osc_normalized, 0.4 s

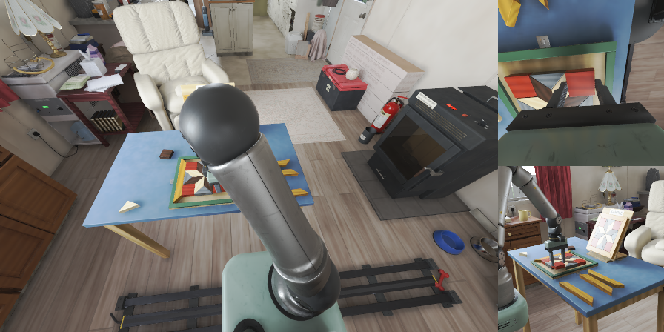R 425 231 57, 0 -1 -100, -100 0 0, 54. Base. Camera 8 143 689, 62 -6 -78, -10 -99 0

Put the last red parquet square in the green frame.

[0.014, 0.023, -0.079, 0.000, 0.000, 0.000, 0.10, 0.000, 0.000, 0.000]
